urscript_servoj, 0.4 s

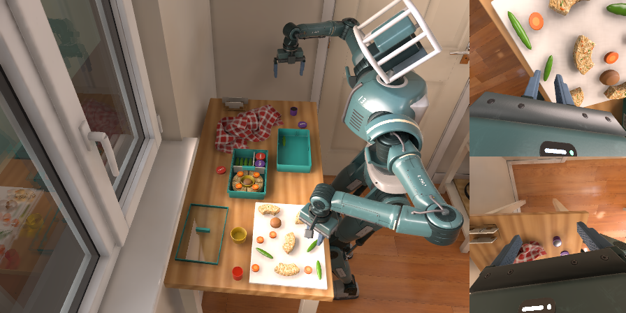R joints 121 84 -109 115 -83 100 -70, 359 -402 153, 0 -1 -100, -98 -19 1, 110. L joints 78 104 -84 128 -91 83 -105, 274 433 61, -1 0 -100, 79 -62 0, 29. Torso joints 417. Base. Camera 438 1136 1099, 9 -71 -70, -100 -10 -3
servoj([2.1087, 1.4716, -1.9072, 2.0128, -1.4451, 1.7380, -1.2219]) # right
rq_move(0) # right
servoj([1.3535, 1.8209, -1.4741, 2.2257, -1.5900, 1.4543, -1.8298]) # left
rq_move(188) # left
set_torso([0.417])
set_base([0.000, 0.000, 0.0000])

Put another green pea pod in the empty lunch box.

servoj([1.3066, 1.8103, -1.5267, 2.2258, -1.6559, 1.3662, -1.8121]) # left
rq_move(192) # left
